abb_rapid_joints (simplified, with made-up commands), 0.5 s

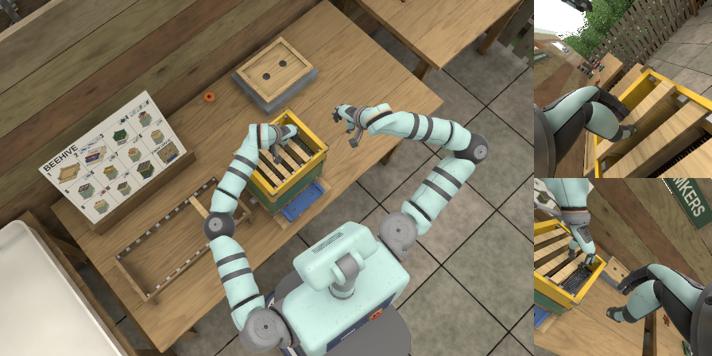R joints 97 102 -53 124 125 -98 79, 428 -302 446, 0 0 -100, 100 1 0, 34, tips 12 16 105, 18 62 105, 3 63 105. L joints 100 14 -64 58 -97 69 138, 524 -182 300, -3 -9 -100, -12 99 -9, 17, tips 13 -23 104, 17 -53 105, 3 -53 105. Torso joints 215. Base. Camera 33 233 1740, 28 -18 -94, -57 -82 -1
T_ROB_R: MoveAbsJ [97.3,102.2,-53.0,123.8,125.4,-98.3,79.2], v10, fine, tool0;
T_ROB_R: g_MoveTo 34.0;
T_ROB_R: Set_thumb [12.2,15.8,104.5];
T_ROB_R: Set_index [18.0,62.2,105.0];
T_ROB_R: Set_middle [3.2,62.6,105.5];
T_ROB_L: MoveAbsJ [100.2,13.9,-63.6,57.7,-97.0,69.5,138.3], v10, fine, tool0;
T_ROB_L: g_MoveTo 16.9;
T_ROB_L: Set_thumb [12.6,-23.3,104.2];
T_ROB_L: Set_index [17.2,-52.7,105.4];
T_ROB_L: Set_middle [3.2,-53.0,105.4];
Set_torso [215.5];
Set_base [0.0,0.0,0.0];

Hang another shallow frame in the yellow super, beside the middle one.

T_ROB_R: Set_thumb [12.3,15.6,104.5];
T_ROB_R: Set_index [17.9,62.2,105.0];
T_ROB_R: Set_middle [3.2,62.7,105.4];
T_ROB_L: MoveAbsJ [100.3,13.7,-63.8,57.0,-97.0,69.5,137.7], v10, fine, tool0;
T_ROB_L: g_MoveTo 2.4;
T_ROB_L: Set_thumb [13.8,-38.8,99.8];
T_ROB_L: Set_index [16.9,-42.1,102.0];
T_ROB_L: Set_middle [3.5,-46.7,103.1];
